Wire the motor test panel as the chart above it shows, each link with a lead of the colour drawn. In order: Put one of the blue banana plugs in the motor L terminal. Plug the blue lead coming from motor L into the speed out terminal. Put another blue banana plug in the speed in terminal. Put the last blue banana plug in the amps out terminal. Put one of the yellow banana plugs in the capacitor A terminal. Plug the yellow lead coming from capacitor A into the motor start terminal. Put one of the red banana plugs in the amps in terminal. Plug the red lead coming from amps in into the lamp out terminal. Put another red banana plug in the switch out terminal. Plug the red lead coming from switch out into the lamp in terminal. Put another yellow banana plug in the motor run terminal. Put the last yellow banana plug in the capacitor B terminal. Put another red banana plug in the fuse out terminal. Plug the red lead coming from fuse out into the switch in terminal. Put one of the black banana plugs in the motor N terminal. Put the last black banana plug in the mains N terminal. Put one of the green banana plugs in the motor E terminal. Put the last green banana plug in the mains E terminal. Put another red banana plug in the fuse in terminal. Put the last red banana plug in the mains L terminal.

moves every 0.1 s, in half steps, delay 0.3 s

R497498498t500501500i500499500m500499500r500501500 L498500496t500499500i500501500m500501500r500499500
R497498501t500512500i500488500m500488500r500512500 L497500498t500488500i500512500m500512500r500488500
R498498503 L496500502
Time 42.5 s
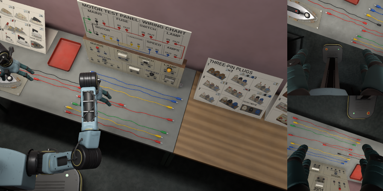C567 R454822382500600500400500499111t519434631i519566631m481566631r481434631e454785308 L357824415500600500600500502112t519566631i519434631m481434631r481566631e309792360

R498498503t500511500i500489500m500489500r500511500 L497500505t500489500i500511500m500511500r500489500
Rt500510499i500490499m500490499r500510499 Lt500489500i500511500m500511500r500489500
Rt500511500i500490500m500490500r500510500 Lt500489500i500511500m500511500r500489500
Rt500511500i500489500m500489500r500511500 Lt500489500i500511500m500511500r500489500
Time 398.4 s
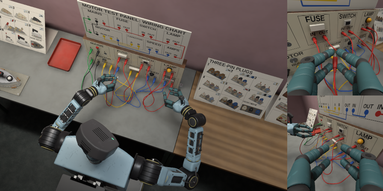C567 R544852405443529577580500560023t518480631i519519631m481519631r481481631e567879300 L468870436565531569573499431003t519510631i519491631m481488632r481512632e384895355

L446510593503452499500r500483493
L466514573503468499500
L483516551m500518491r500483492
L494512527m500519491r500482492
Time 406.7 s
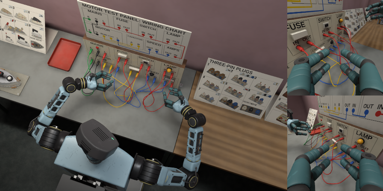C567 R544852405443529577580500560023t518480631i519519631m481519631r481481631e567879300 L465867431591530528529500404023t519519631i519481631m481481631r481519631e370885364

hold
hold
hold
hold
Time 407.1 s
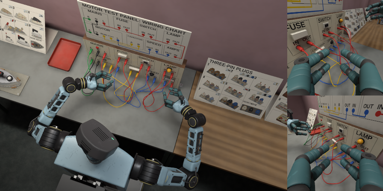C567 R544852405443529577580500560023t518480631i519519631m481519631r481481631e567879300 L465867431591530528529500404023t519519631i519481631m481481631r481519631e370885364

done
